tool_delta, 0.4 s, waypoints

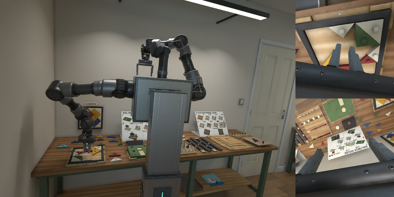R -30 -19 1297, 0 100 0, -98 0 -17, 110. L -401 567 1040, 0 100 0, -100 0 6, 20. Base. Camera 1434, 1 14 99, 100 -8 0

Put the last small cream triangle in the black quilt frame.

R499500500500500500500 L384551494499501559500 B500500500
